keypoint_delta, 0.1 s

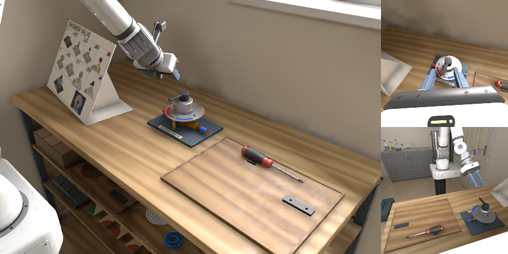R -70 414 977, 28 68 67, 93 -1 -38, 45. Base. Camera 639, 0 52 85, 100 1 0

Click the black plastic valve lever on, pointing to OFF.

R496492493499501499499501499 B500500500
